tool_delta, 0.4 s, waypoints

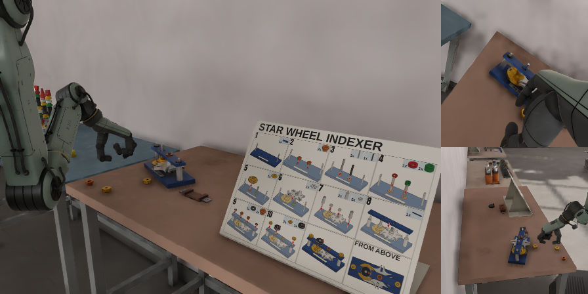R -353 361 1127, 1 100 1, 83 -1 56, 21, tips 22 28 129, 22 84 130, 8 52 89, -13 48 79. Base. Camera 442, 0 27 96, 100 1 0

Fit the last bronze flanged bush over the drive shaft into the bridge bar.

R527415544501500500501t500499500i500500500m500500500r500501499 B500500500
